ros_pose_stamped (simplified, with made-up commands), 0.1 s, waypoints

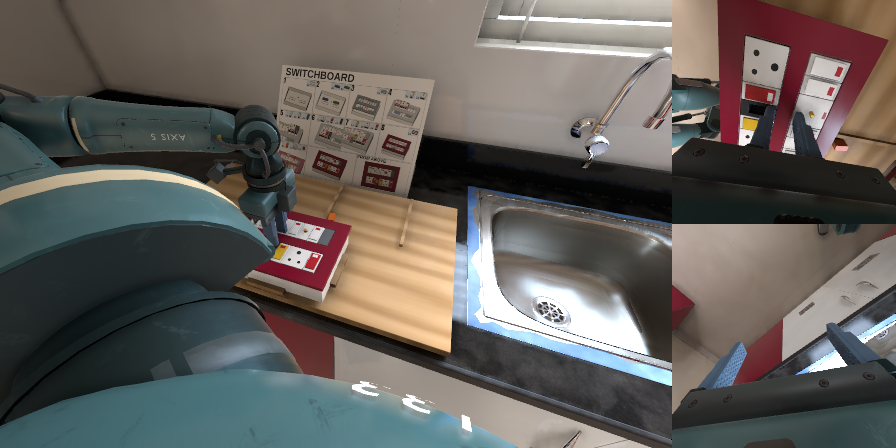R 390 -546 301, 0 0 -100, 0 100 0, 110. L 256 419 85, 0 1 -100, 89 46 0, 26. Base. Head 47 43. Camera 85 61 468, 49 54 -69, 74 -68 0
right_pose: {position: {x: 0.3898, y: -0.5457, z: 0.3008}, orientation: {x: -0.001, y: 1.000, z: 0.000, w: 0.000}}
right_gripper: {position: 0.1100}
left_pose: {position: {x: 0.2564, y: 0.4190, z: 0.0846}, orientation: {x: -0.518, y: -0.855, z: -0.001, w: 0.003}}
left_gripper: {position: 0.0259}
base: {forward: 0.0000, left: 0.0000, turn_left: 0.000}
head: {pan: 0.828, tilt: 0.757}

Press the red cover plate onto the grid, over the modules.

right_pose: {position: {x: 0.3897, y: -0.5456, z: 0.3001}, orientation: {x: -0.001, y: 1.000, z: 0.000, w: 0.000}}
left_pose: {position: {x: 0.2561, y: 0.4190, z: 0.0853}, orientation: {x: -0.521, y: -0.854, z: 0.000, w: 0.003}}
base: {forward: 0.0002, left: -0.0004, turn_left: 0.000}
head: {pan: 0.825, tilt: 0.756}
